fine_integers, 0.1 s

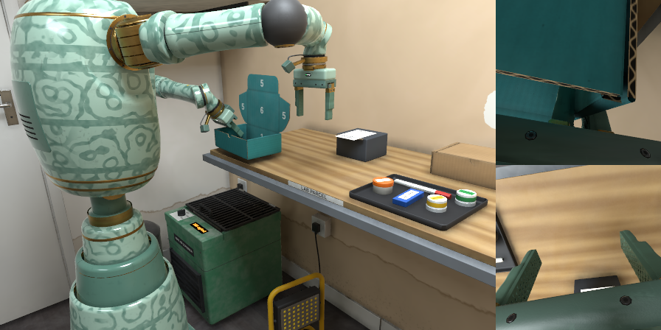R 470 -381 197, -1 0 -100, 0 100 0, 90. L 529 28 72, 66 -9 -74, 15 99 1, 9. Base. Camera -337 -1040 396, 61 73 -31, 75 -66 -5
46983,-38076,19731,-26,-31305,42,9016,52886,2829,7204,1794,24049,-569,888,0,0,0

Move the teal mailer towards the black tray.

46969,-38067,19715,-26,-31306,52,9016,52839,2817,7221,1785,24049,-600,0,-10,-148,-18
